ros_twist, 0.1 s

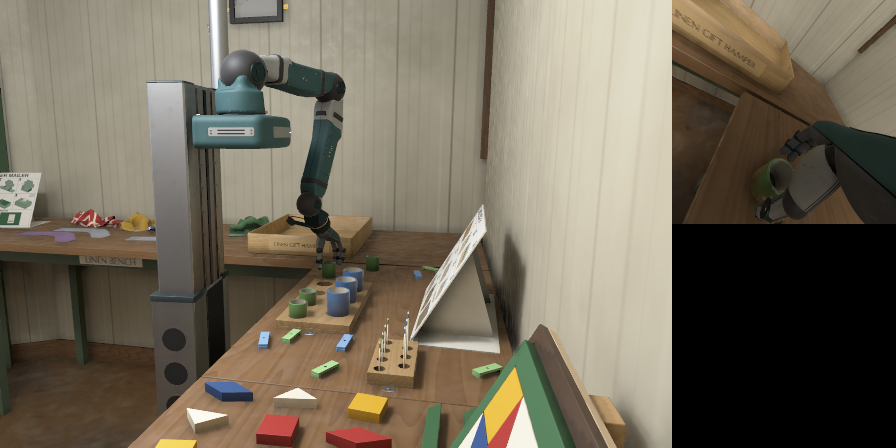R 235 311 46, -1 0 -100, 53 85 -1, 69, tips 15 5 124, 21 88 125, 4 88 125. Base. Camera 444 -1296 456, -11 98 -17, 99 11 0

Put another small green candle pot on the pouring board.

twist: {linear: {x: -0.002, y: -0.001, z: -0.009}, angular: {x: 0.00, y: 0.00, z: 0.00}}
gripper: {position: 0.069}
thumb: {thumb_x: 0.000, thumb_y: 0.000, thumb_z: 0.000}
index: {index_x: 0.000, index_y: 0.000, index_z: 0.000}
middle: {middle_x: 0.000, middle_y: 0.000, middle_z: 0.000}
cmd_vel: {linear: {x: 0.000, y: 0.000}, angular: {z: 0.00}}
